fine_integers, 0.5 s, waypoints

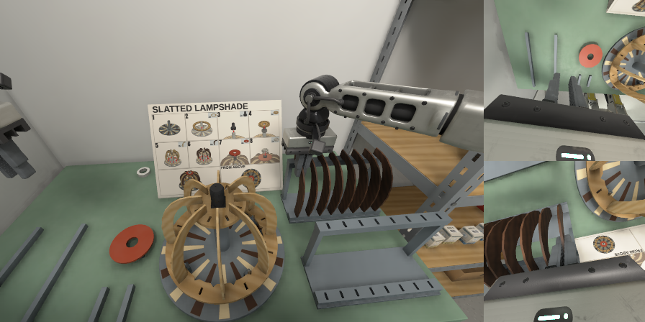R 529 -135 159, 0 0 -100, -13 99 0, 3. L 379 420 272, 0 0 -100, -2 -100 0, 18. Base. Head 2 38. Camera 126 4 507, 78 3 -62, 4 -100 0
52859,-13508,15875,2070,-31344,-48,346,37941,42044,27151,-31407,295,43,1850,0,0,0,420,6693

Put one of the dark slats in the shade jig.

52871,-13407,19226,2071,-31346,-51,0,37940,42045,27151,-31408,293,42,1850,-2,2,0,420,6693
